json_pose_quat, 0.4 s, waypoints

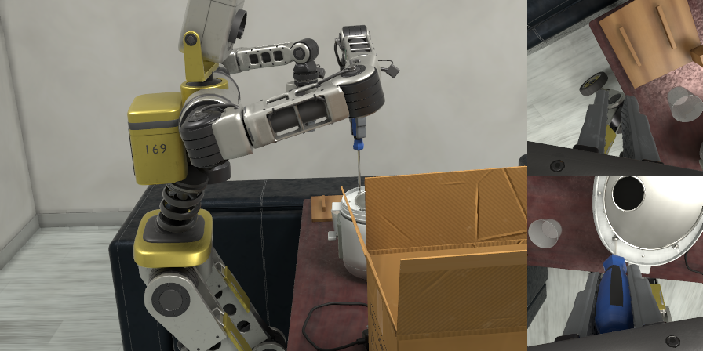R 377 48 322, 1 -2 -100, 23 -97 3, 24. L 290 391 243, -1 0 -100, 69 -73 0, 15. Base. Camera 128 -1618 817, 1 94 -33, 100 -4 -7
{"right": {"position": [0.377, 0.048, 0.322], "rotation": [0.013, 0.993, 0.114, 0.002], "gripper": 0.024}, "left": {"position": [0.290, 0.391, 0.243], "rotation": [0.001, -0.929, -0.370, 0.003], "gripper": 0.015}, "base": [0.000, 0.000, 0.000]}

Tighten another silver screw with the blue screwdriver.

{"right": {"position": [0.377, 0.041, 0.317], "rotation": [-0.010, 1.000, 0.005, -0.004], "gripper": 0.000}}
